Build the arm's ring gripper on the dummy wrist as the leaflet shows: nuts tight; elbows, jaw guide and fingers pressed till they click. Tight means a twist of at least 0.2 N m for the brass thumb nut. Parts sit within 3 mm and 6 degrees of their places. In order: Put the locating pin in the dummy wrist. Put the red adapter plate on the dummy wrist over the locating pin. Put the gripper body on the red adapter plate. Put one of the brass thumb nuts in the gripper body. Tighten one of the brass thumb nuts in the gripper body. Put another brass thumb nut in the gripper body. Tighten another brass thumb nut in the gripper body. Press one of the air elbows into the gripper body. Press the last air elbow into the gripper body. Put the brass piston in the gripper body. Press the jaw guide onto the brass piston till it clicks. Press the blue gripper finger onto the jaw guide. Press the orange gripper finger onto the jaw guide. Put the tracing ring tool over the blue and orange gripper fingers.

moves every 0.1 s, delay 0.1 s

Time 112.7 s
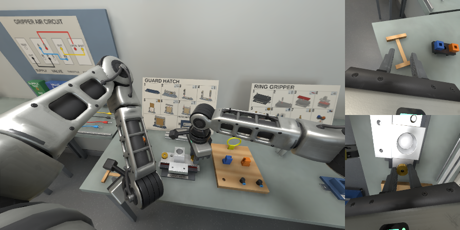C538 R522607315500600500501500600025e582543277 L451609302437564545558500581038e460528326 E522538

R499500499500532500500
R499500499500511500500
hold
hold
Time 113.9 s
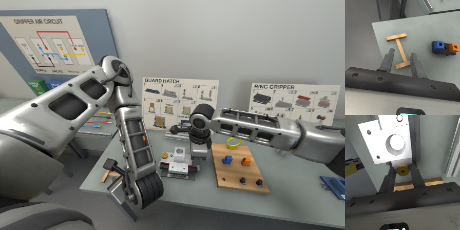C538 R522607315500600500496500600034e582544277 L451609302437564545558500581038e460528326 E522538

R500500500500444500500
R500500500500444500500
R500499500500444500500e499495501
R500500500500445500500
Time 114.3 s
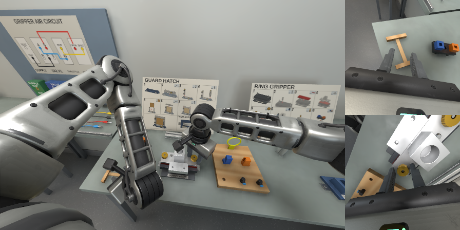C538 R522607315500600500422500563035e583542277 L451609302437564545558500581038e460527326 E522538

R500500500500445500500
R500501500499444500500
R500500500500444499500e499495501
R500500500500445500500
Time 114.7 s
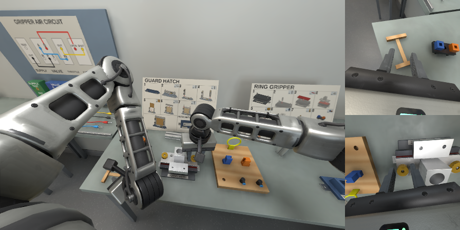C538 R522607315500600500403500474035e582541278 L451609302437564545558500581038e460528326 E522538

R500499500500445500500
R500500500500445500500e500497500
R500500500500444500500
R500500500500444500500
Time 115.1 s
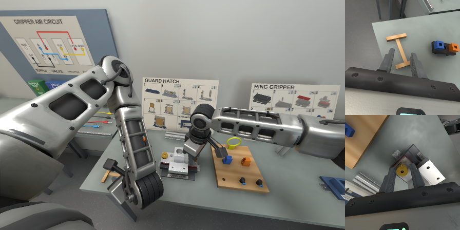C538 R522607315500600500455500411035e582540278 L451610302437564545558500581038e460528326 E522538

R500500500500444500500
R500500500500445500500e499496501
R500500500500445500500
R500500500501444500500
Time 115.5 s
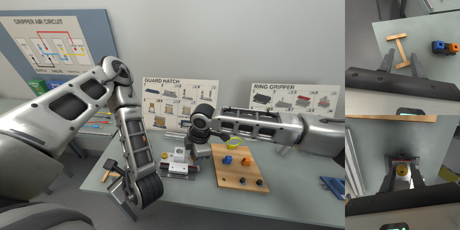C538 R522607315500600500536500407035e582538278 L451609302437564545558500581038e460527326 E522538

R500500500501444500500
R500500500500445500500e500496500
R500500500500445500500
R500500500500444500500
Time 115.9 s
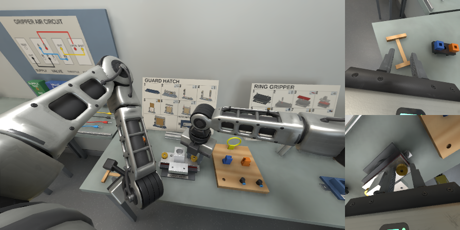C538 R522607315500600500589500455034e582539278 L451609302437564545558500581038e460528326 E522538

R500500500500444500500
R500500501500445500500e500497500
R500500500500445500500
R500500500500444500500
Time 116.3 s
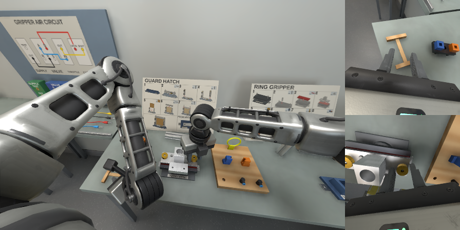C538 R522607315500600500593500536034e582538278 L451610302437564545558500581038e460528326 E522538

R500500500500457500500
R500500500500480500500
R500500500500495500500
hold
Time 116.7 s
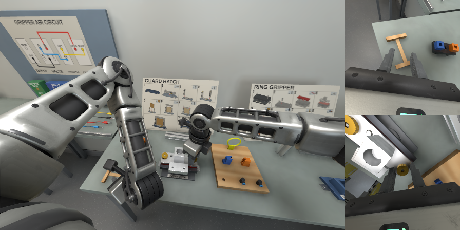C538 R522607315500600500564500577034e582538278 L451610302437564545558500581038e460528326 E522538

hold
R500500500500500500465
hold
hold
hold
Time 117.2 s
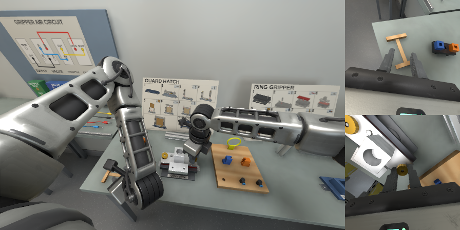C538 R522607315500600500564500577024e582538278 L451610302437564545558500581038e460528326 E522538

R500500499500513500500
R500500499500535500500e499497501
R500500499500550500500
R500500500500555500500
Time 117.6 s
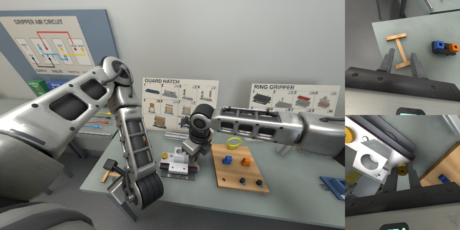C538 R522607315500600500586500551024e582537278 L451609302437564545558500581038e460527326 E522538

R500500500500556500500
R500500500500556500500e500500500
R500500500500555500500
R500500500500555500500
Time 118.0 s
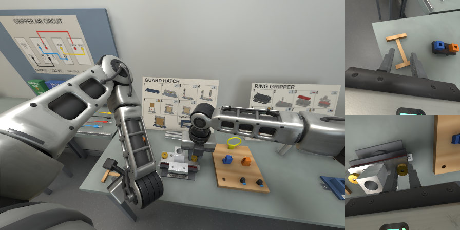C538 R522607315500600500598500480024e582538278 L451609302437564545558500581038e460527326 E522538

R500500500500556500500e500501500
R500500500500556500500
R500500499500556500500
R500500499500556500500e500501500
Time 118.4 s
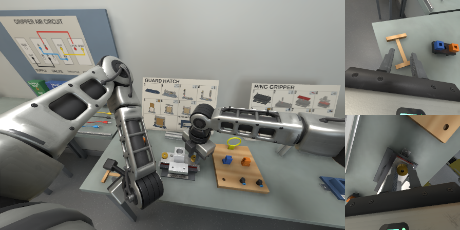C538 R522607315500600500541500409024e582539278 L451609302437564545558500581038e460528326 E522538

R501500499500555500500
R501500499500555500500
R501500499500556500500e500501500
R500500499500556500500
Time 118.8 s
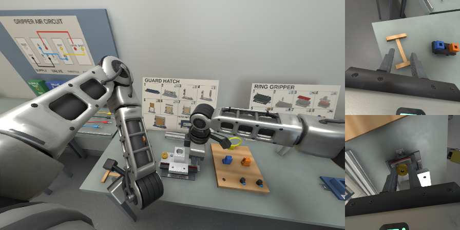C538 R522607315500600500459500409024e582540278 L451609302437564545558500581038e460528326 E522538

R500500499500555500500
R500500499500555500500e500501500
R500500499500556500500
R500500499500556500500
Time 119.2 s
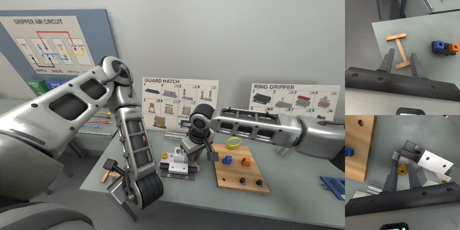C538 R522607315500600500409500459024e582540278 L451610302437564545558500581038e460528326 E522538

R500500499500555500500e500501500
R500500499500555500500
R500500499500556500500
R500500499500556500500e501503499
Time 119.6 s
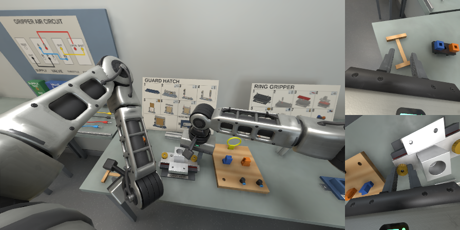C538 R522607316500600500414500550024e582542278 L451609302437564545558500581038e460528326 E522538

R500500499500555500500
R500500499500555500500
R500500499500556500500e500502500
R500500499500556500500
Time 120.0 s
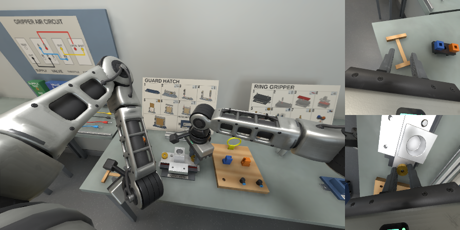C538 R522607315500600500469500595024e582543277 L451609302437564545558500581038e460528326 E522538

R499500499500543500500
R499500499500520500500
R500500499500505500500
hold
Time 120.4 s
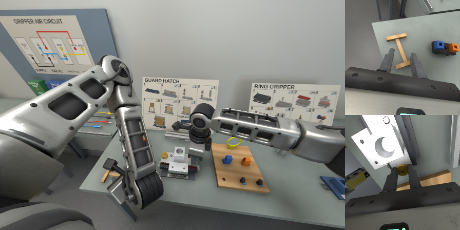C538 R522607315500600500529500596024e582544277 L451609302437564545558500581038e460527326 E522538

hold
R499500499500500500511
hold
hold
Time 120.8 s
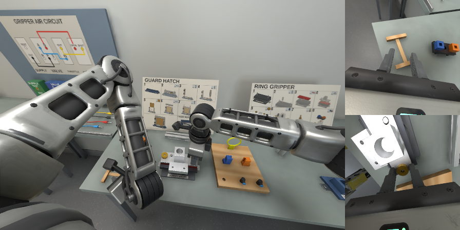C538 R522607315500600500530500595035e582544277 L451609302437564545558500581038e460527326 E522538

hold
R501500501500487500500
R501500501500465500500e501495500
R500500500500449500500
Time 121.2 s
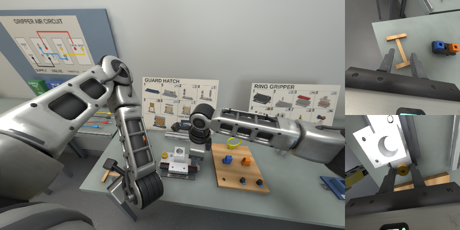C538 R522607315500600500506500600035e582543277 L451609302437564545558500581038e460527326 E522538

R499500500500445500500
R500500500500445500500
R500500500500444500500e501495500
R500500500500444500500
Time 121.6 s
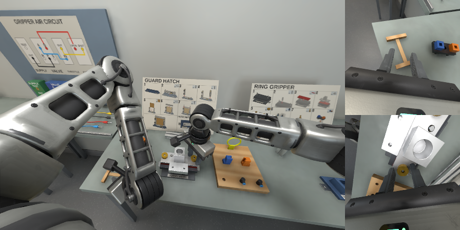C538 R522607315500600500438500578035e582543277 L451609302437564545558500581038e460528326 E522538

R500499500500445500500
R500500500500445500500e499497501
R500500500500444500500
R500500500500444500500
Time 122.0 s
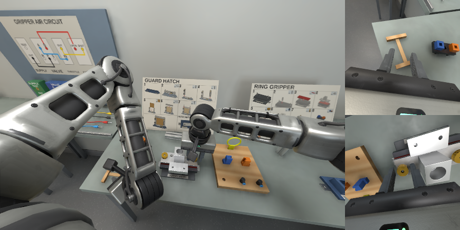C538 R522607315500600500400500506035e582541278 L451609302437564545558500581038e460528326 E522538

R500500500500445500500e499496501
R500500500500445500500
R500500500500444500500
R500500500500444500500
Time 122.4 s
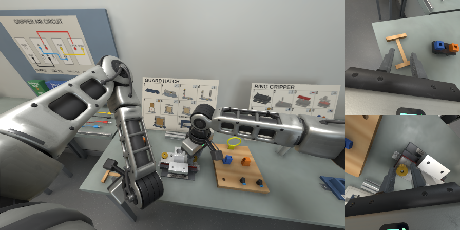C538 R522607315500600500429500429035e582540278 L451609302437564545558500581038e460528326 E522538

R500500500500445499500e500496500
R500500500500445499500
R500500500500445500500
R500500500500445500500e500498500
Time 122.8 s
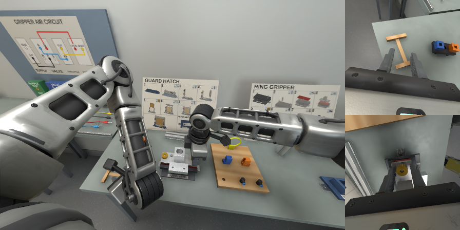C538 R522607315500600500505500400035e582539278 L451609302437564545558500581038e460528326 E522538

R500500500500444500500
R500500500500444500500
R500500500500445500500e499497501
R500500500500445500500
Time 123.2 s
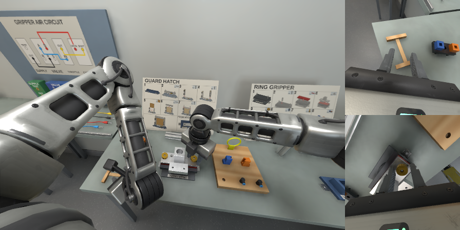C538 R522608315500600500578500437035e582539278 L451610302437564545558500581038e460528326 E522538

R500500500500444500500
R500500500500444500500
R501500500500445500500e500497500
R500500500500445500500
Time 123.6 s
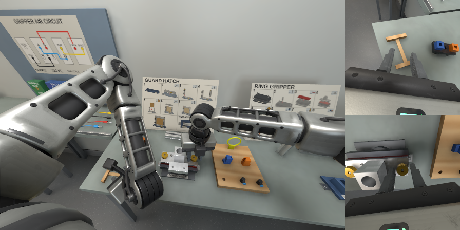C538 R522607315500600500599500516035e582538278 L451609302437564545558500581038e460527326 E522538

R500500501500444500500
R500500500500457500500
R500500500500480500500
R500500500500495500500
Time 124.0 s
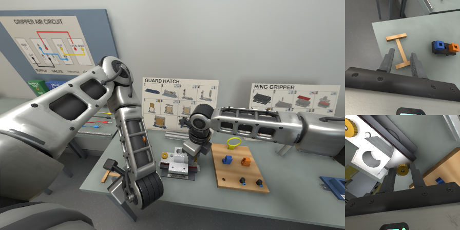C538 R522607315500600500565500576035e582538278 L451609302437564545558500581038e460528326 E522538

hold
hold
R500500500500500500465
hold
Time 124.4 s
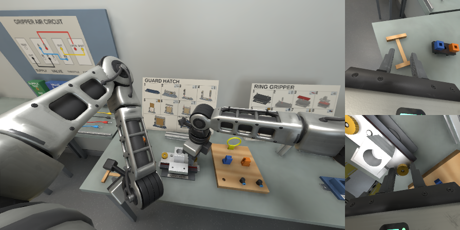C538 R522607315500600500564500576025e582538278 L451609302437564545558500581038e460528326 E522538

hold
hold
R500500499500513500500e500498500
R500500499500535500500
R500500499500550500500e500500500
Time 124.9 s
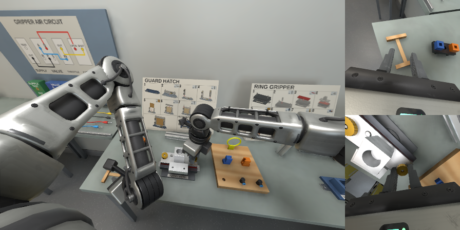C538 R522608315500600500570500571025e582538278 L451610302437564545558500581038e460528326 E522538

R500500499500555500500
R500500499500556500500e500501500
R500500500500556500500
R500500500500556500500e500500500
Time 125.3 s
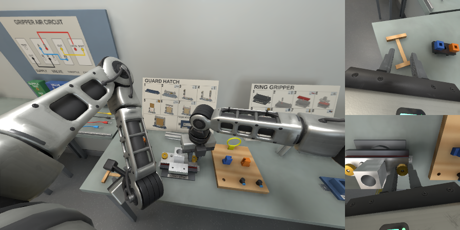C538 R522608315500600500600500490025e582539278 L451610302437564545558500581038e460528326 E522538

R500500499500556500500
R500500499500556500500
R500500499500555500500e502500499
R500500499500555500500
